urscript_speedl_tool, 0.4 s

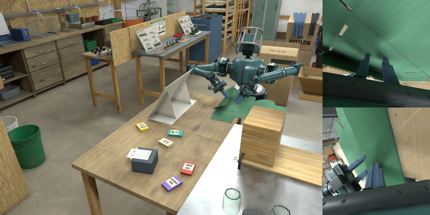R 481 854 1796, 58 67 -47, -53 74 40, 0. L 549 878 1759, -60 79 -6, 9 0 -100, 30. Base. Camera 1696, -2 46 89, 100 4 0

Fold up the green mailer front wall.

speedl(in_tool([0.000, 0.000, 0.000, 0.00, 0.00, 0.00]), a=5) # right
rq_move(254) # right
speedl(in_tool([0.007, 0.008, -0.060, 0.09, -0.08, -0.22]), a=5) # left
rq_move(184) # left
set_base([0.000, 0.000, 0.000])
